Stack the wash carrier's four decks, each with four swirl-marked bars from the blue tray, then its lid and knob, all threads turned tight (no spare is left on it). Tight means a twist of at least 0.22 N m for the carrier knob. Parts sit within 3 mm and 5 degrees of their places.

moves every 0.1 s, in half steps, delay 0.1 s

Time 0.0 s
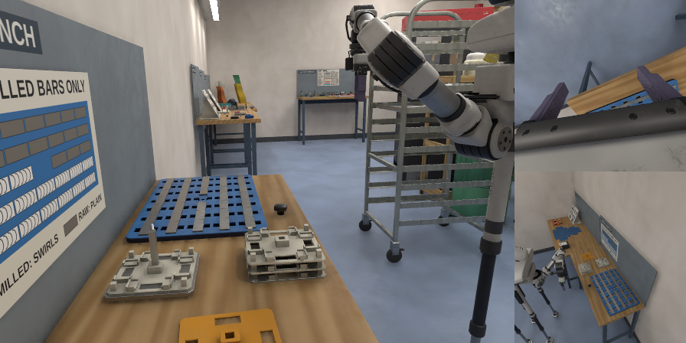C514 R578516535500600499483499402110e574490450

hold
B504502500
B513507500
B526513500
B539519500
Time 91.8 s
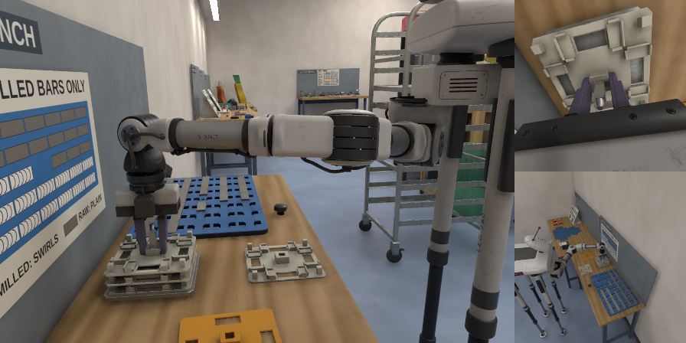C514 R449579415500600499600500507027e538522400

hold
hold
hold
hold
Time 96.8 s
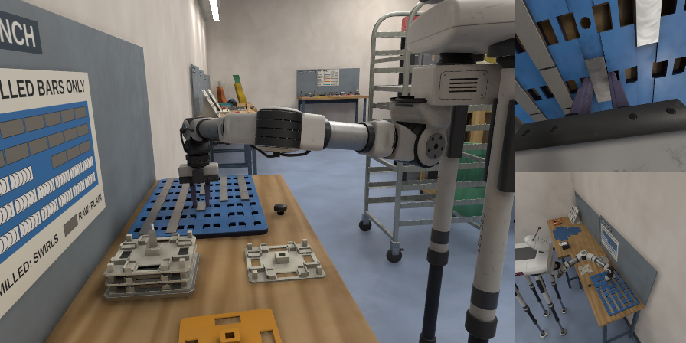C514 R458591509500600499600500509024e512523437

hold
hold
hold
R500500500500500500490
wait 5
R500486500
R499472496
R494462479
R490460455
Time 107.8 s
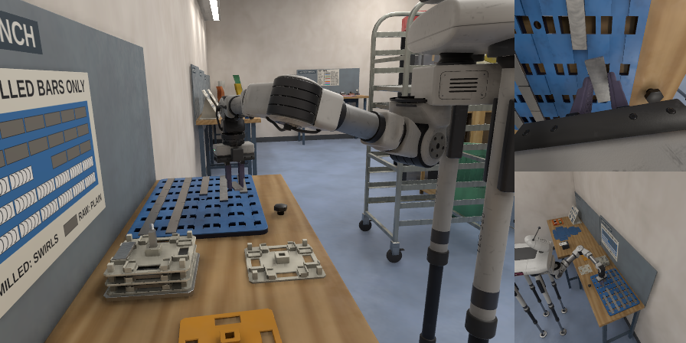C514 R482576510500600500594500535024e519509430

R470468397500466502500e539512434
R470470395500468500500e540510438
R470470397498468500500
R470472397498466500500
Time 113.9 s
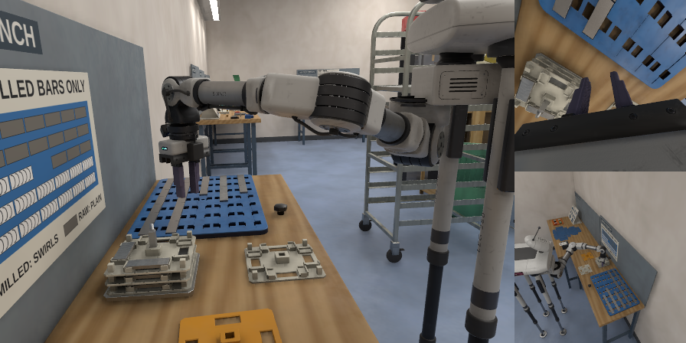C514 R460563458500600499562501578032e535508407

R517522605502534500500
R517524605500534500500
R517524605500532500500
R517524605500532500500
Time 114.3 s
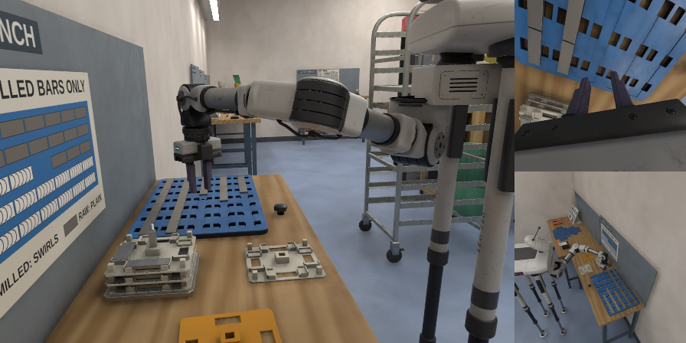C514 R464568480500600499579501561032e528510414

R518524603502532500500
R516526603502532500500
R516530603500534500500
R517532605500534500500
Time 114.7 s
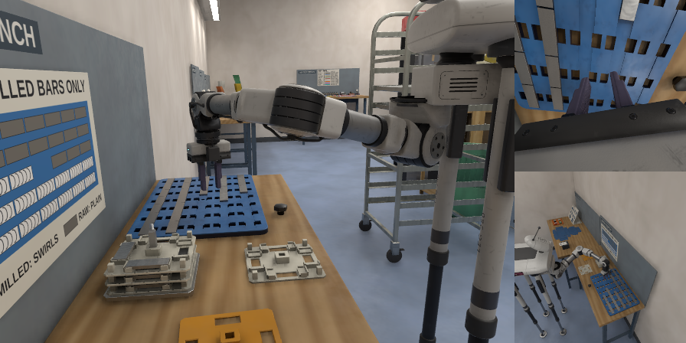C514 R467573501500600499591500541032e519513425

R518532603500532500500
R515530594502530500500
R514532582502526500500
R509530561502520500500
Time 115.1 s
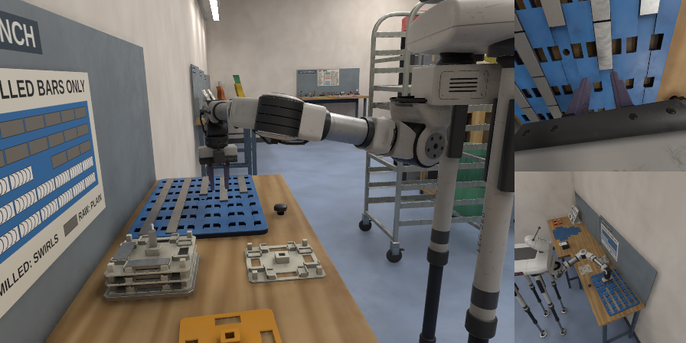C514 R471580522500600499598500519032e512517440

R507526542500516500500
R504514521
hold
hold
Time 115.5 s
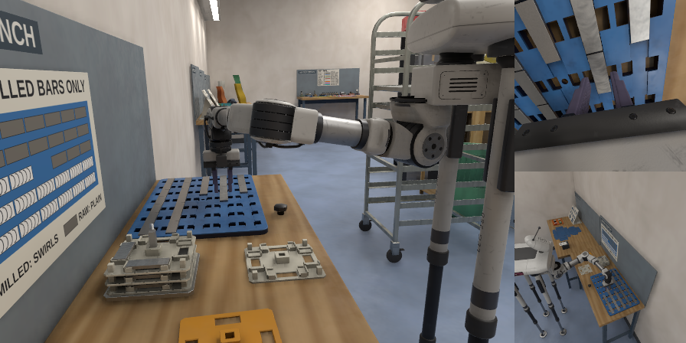C514 R472585529500600499600500509032e509520447

hold
hold
R500512500
R500524500
R500530500
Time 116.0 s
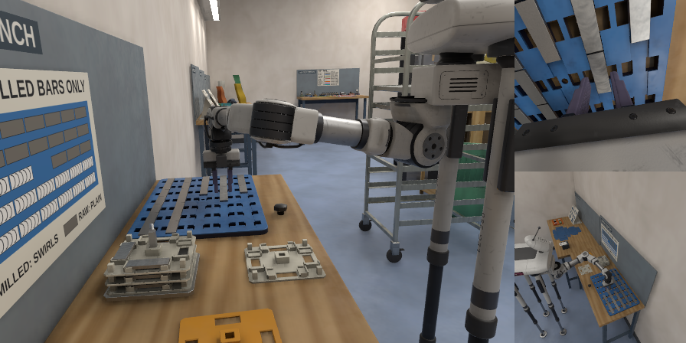C514 R472585529500600499600500510032e509520447

R500526500
R500516500
hold
hold
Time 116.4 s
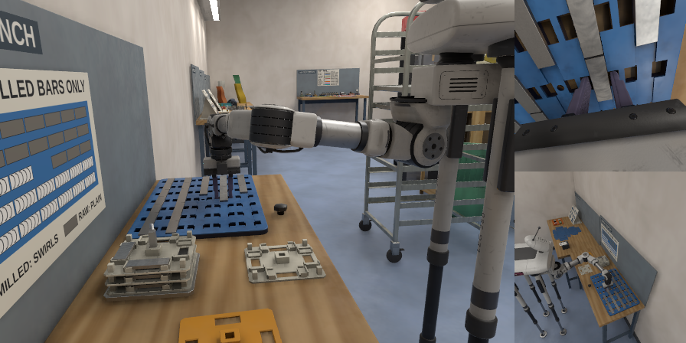C514 R472590529500600499600500510032e509523447

hold
R500500500500500500484
hold
hold
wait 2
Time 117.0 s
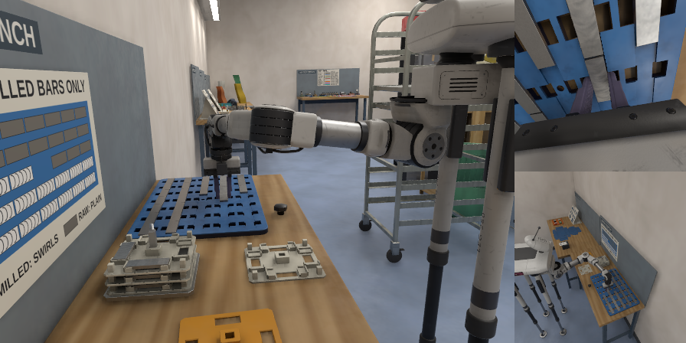C514 R472590529500600499600500510024e509523447

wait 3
R500486500
R499472496
R494462477500488500500
R490462455500476500500
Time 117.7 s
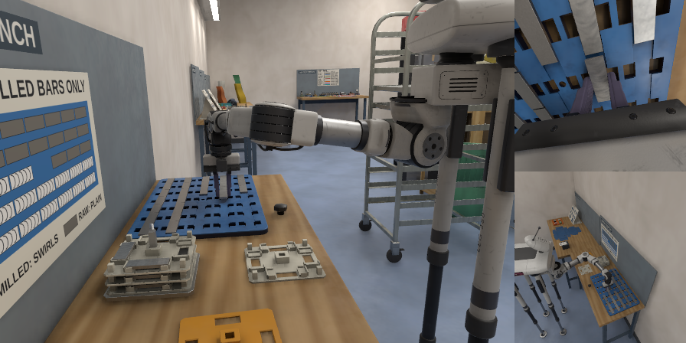C514 R472587529500600499599500510024e509521447

R485466436500468500500
R481470423500464500500
R481476415500462500500
R481478413500462500500
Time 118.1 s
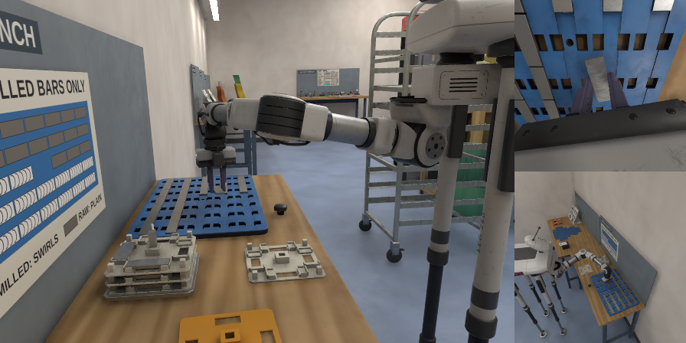C514 R469580515500600499594500534024e513517438

R481482413498462500500
R479484413498462500500
R477486413500464500500
R479486413500464500500
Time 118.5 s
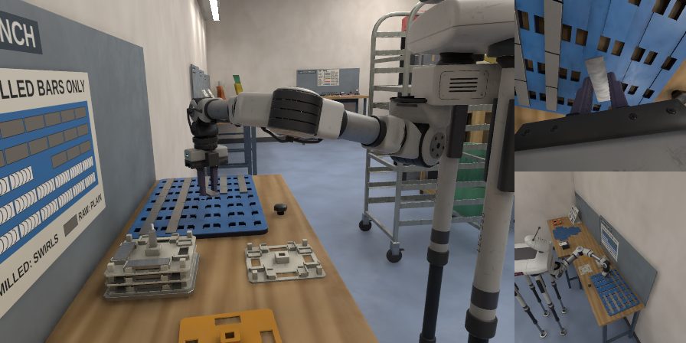C514 R464576496500600499581501558024e519514426

R479486413500462500500
R479488415500462500500
R479490413500462500500
R479490413498462500500
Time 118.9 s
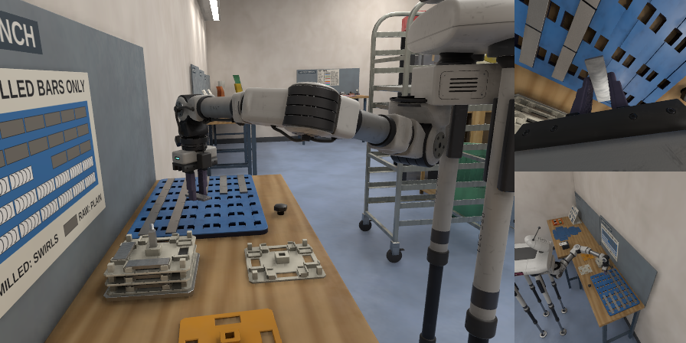C514 R460573478500600500563500578024e525512417

R479490413498462500500
R479492413500462500500
R479494413500462500500
R479494413500464500500
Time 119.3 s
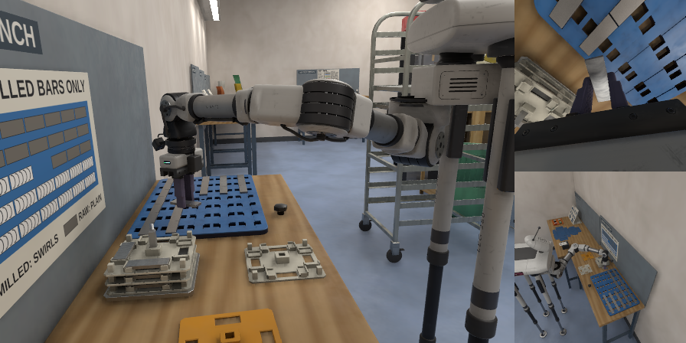C514 R456572460500600499538501592024e530511411

R479494413500464500500
R480498411500462500500
R480502411500462500500
R481504417498464500500
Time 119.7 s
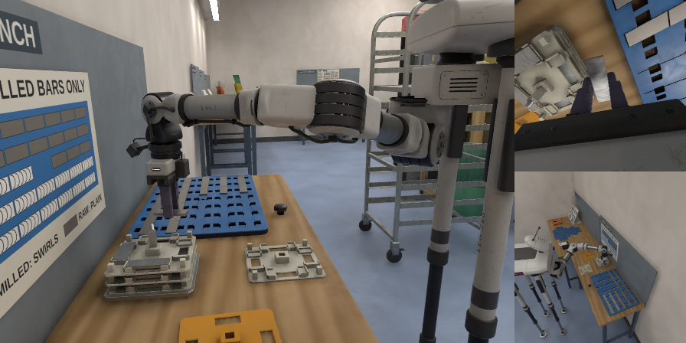C514 R451571441501600500512500599024e534511407

R484508434498470500500
R488512455500478500500
R494510477
hold
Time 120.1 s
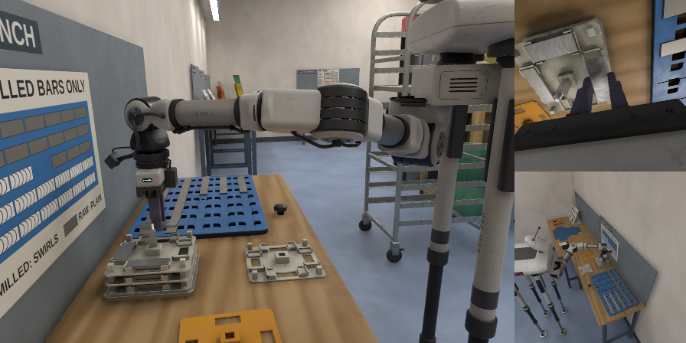C514 R448573429501600500493500600024e535513405

hold
hold
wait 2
R500512500500498500500
R498524500
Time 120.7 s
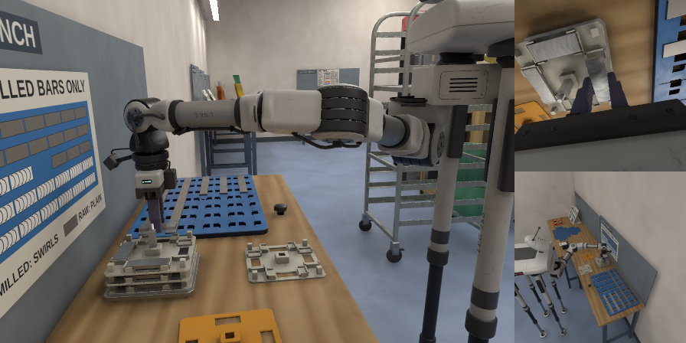C514 R448573429501600499493501600024e535513405

R498528500
R500522502
R500516502
R500510500
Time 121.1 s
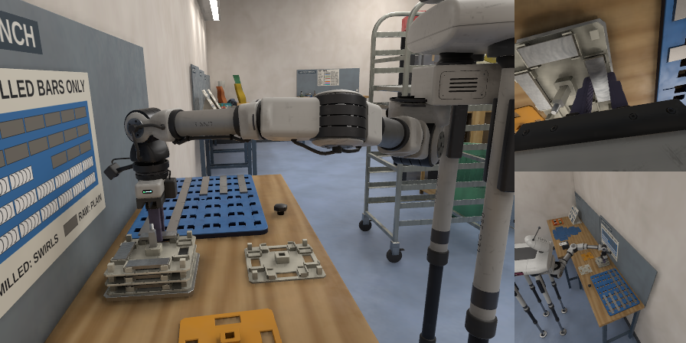C514 R448578429501600499492501600024e534515405

R500506500500500500490
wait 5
R500500500500500500510
R500500500500500500508
hold
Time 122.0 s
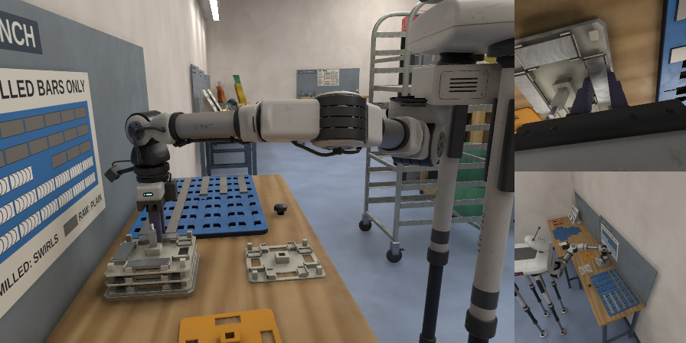C514 R448579429501600499492501600024e534516405

hold
hold
hold
hold
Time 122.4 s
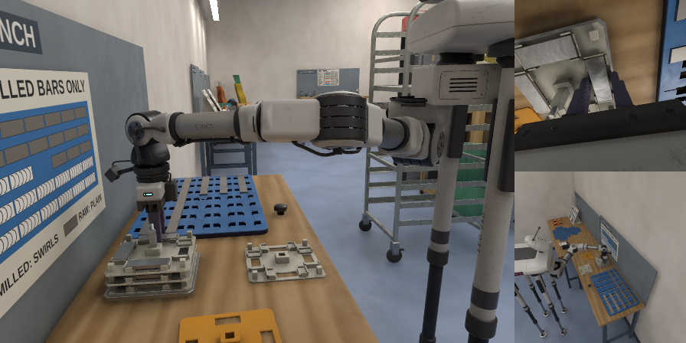C514 R448579429501600499492501600032e534516405

hold
R500486500
R501470504500502500500
R509468526500510500500
R517476552500522500500
R526486580500530500500
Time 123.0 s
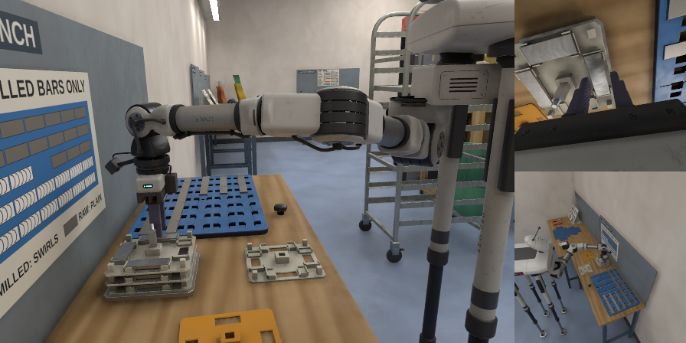C514 R448575431501600499495501600032e535513405

R531492599500536500500
R533498608498540500500
R533500608500540500500
R535502608500538500500
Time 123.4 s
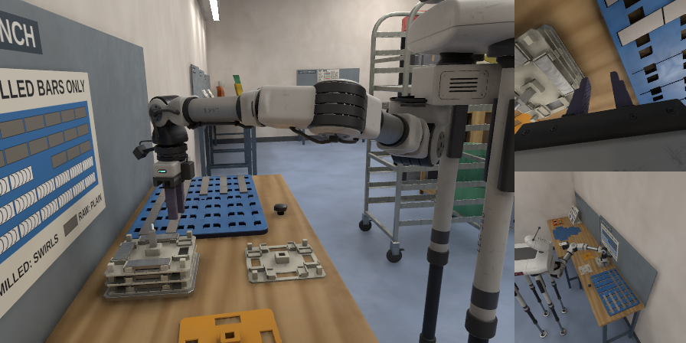C514 R455573450500600499520501598032e534511407

R535504608500538500500
R535506608500540500500
R533506608502540498500
R533508608502540498500
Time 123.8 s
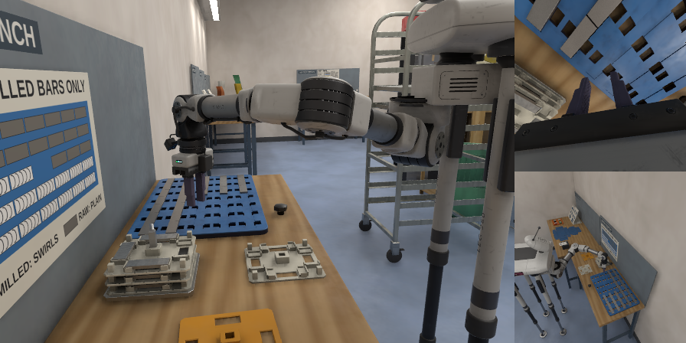C514 R462574472500600498546502589032e529510413

R535508608500538500500
R535508608500538500500
R533508608500540500500
R534512606500540500500
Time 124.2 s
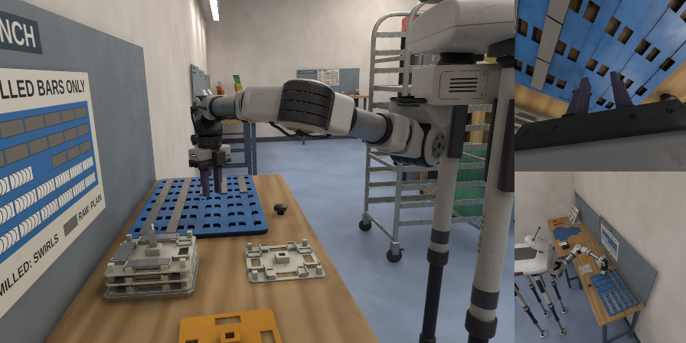C514 R469575495500600499569501572032e522511422

R534512606502538500500
R533512608502538498500
R533512608500540498500
R533516608500540500500
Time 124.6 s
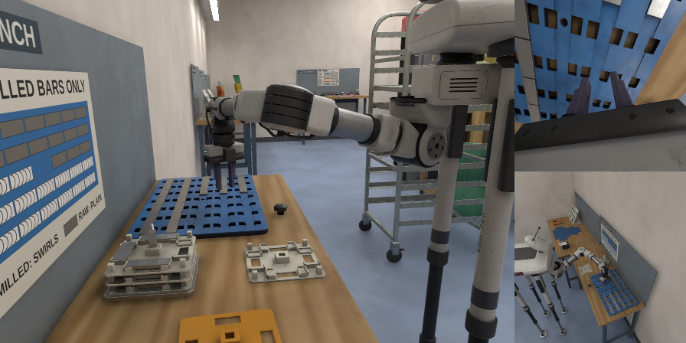C514 R476577517500600499587500549032e514513436

R534516606502538500500e473520579
R531518597502536500500e478522577
R527520586500532500500e483520572
R523520565500524500500e488518557
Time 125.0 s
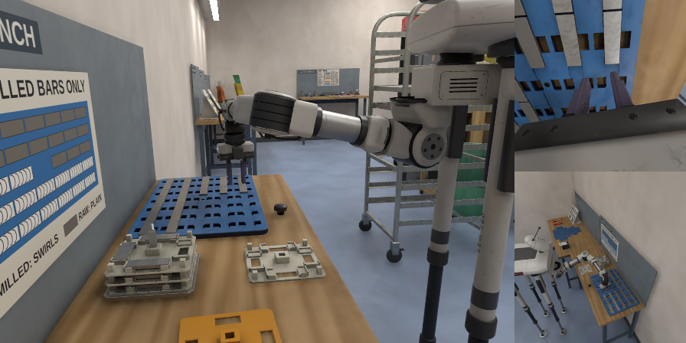C514 R483581539500600499597500523032e509516453

R514518545502518500500
R506514521502510500500
hold
R500500500
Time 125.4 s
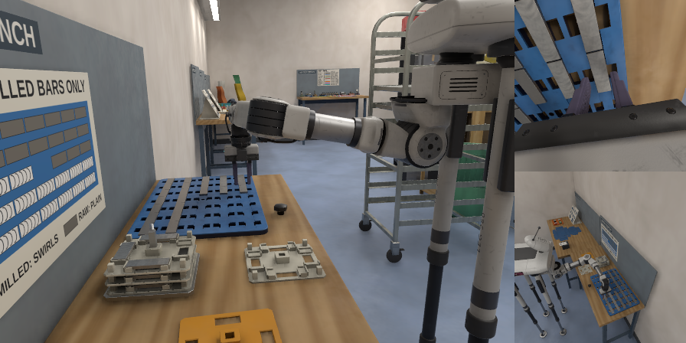C514 R487585550500600499600500509032e507520462

hold
R500502500
R500512500
R500522502
R498526502
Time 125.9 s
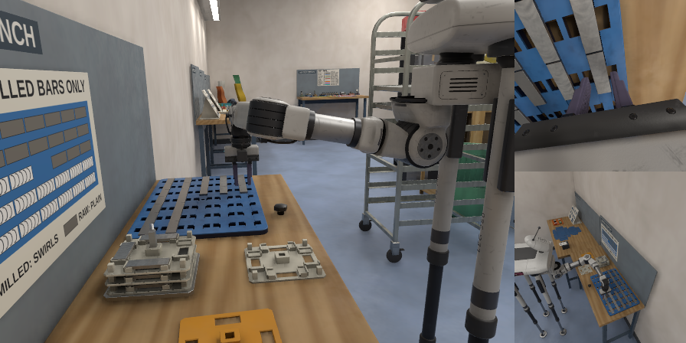C514 R487586550500600499600500509032e507520462

R498526500
R500516500
hold
hold
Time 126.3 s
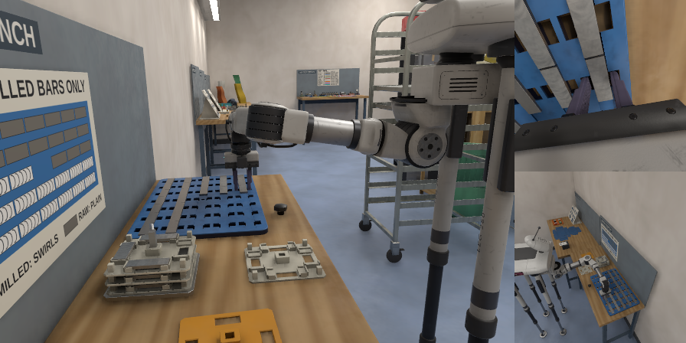C514 R487591550500600499600500509032e506522462

hold
R500500500500500500484
hold
hold
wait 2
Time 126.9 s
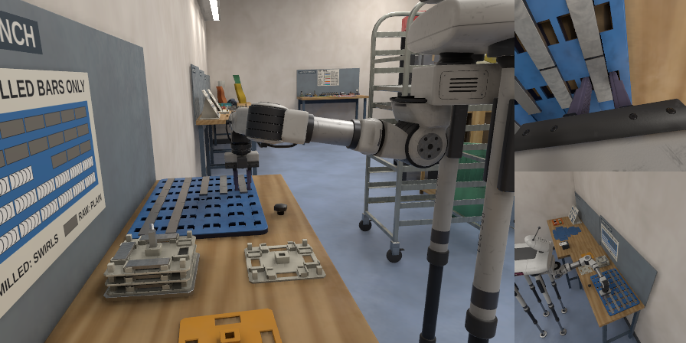C514 R487591550500600499600500509025e506522462

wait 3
R500486500
R499472496
R496464475
R493464452
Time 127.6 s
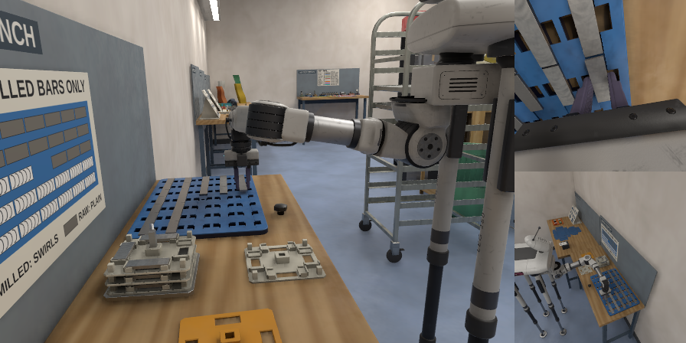C514 R487588550500600499600500509024e507521462

R486466422
R483470403
R481476393
R481480391
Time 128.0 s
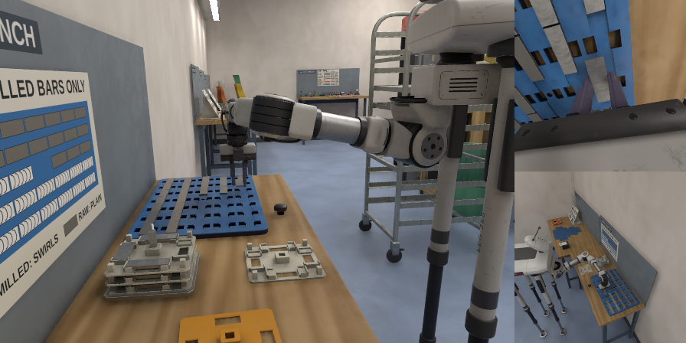C514 R484581535500600500600500509024e509517448

R481482391498500500500
R483484391
R481484391
R481486391
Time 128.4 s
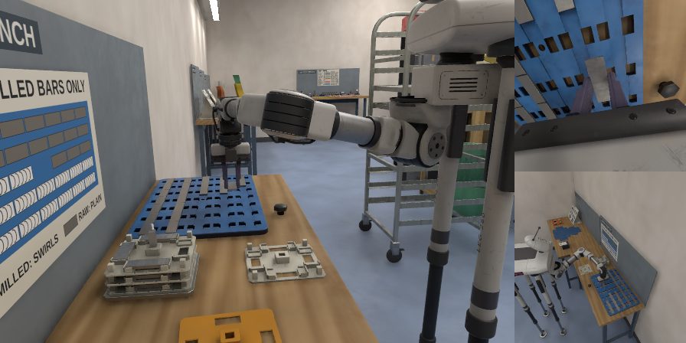C514 R480577512500600499600500509024e516515430

R481486391
R481488391500502500500
R481488391
R481490391
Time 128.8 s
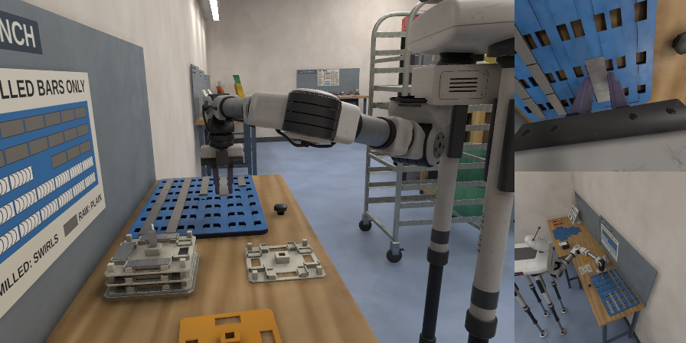C514 R476574489500600500600500509024e526514414

R481490391
R481492391498500500500
R479492391
R479492391
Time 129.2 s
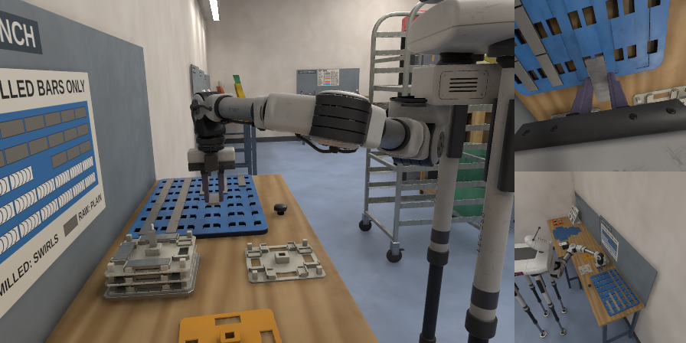C514 R472572466501600500600499508024e536515403

R482492389
R482494389
R481496391
R481500393
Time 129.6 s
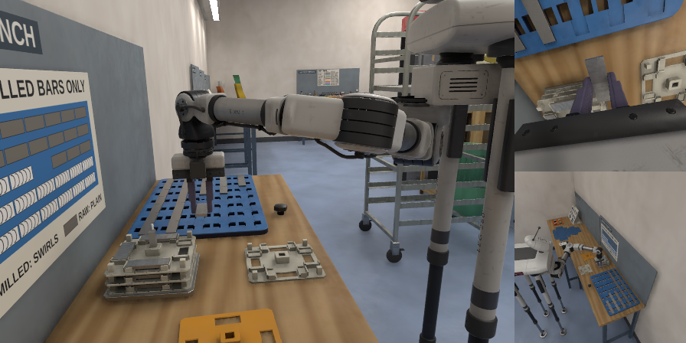C514 R468570443501600499600499508024e544516396

R484502399
R486504410
R488510431
R491512452
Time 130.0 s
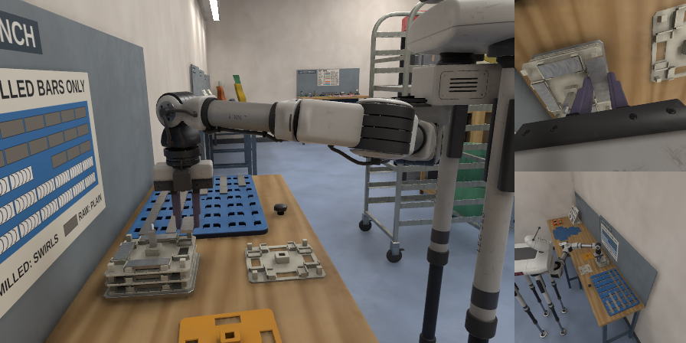C514 R464571422501600500600499508024e549518393

R494510477
hold
R500500500
hold
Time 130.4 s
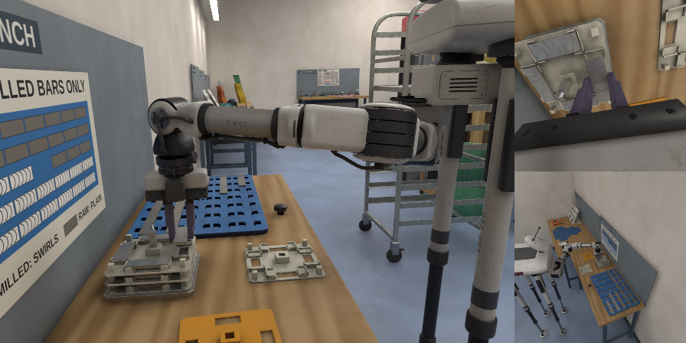C514 R463573416501600499600499508024e549519392

R500502500
R500512502
R500526502
R500528502
R500524502
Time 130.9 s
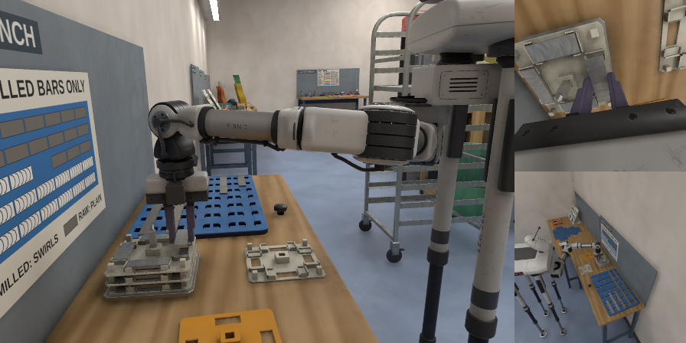C514 R463575416501600499600499508024e549521392

R500516500
R500512500
hold
hold
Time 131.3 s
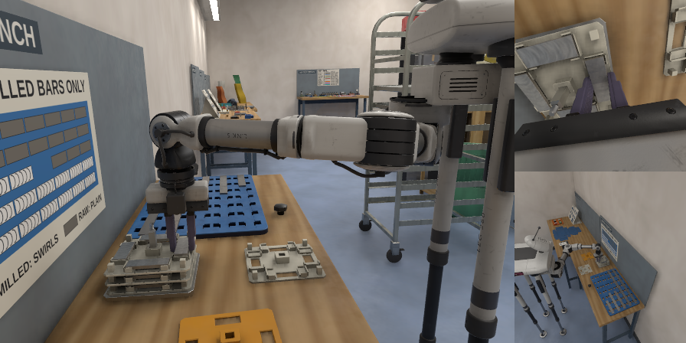C514 R463579416501600499600499508024e549522391

hold
R500500500500502500510
R500500500500502500508
R500500500500500500500
